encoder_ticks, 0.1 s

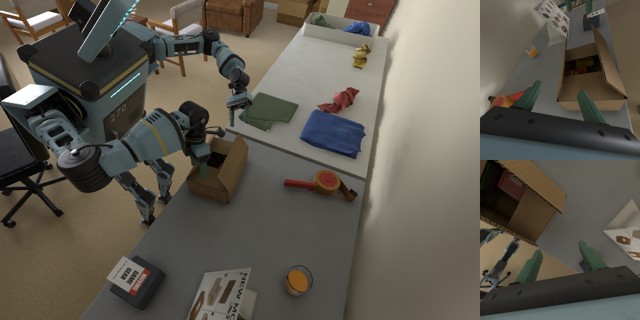R joints 122 28 -93 94 90 -100 12, 525 -161 236, 7 -21 -98, 78 -59 19, 70. L joints 102 57 -88 101 126 -33 -88, 560 149 209, 31 -82 -48, -84 0 -54, 70. Torso joints 443. Base. Camera 820 -583 905, -20 60 -78, 93 35 3
3437,2371,990,3118,3069,906,2190,70,3209,2692,1045,3197,3479,1678,1044,70,443,0,0,2048

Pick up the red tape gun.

3443,2392,974,3107,3017,909,1975,70,3215,2692,1046,3199,3476,1674,1052,70,443,0,0,2048
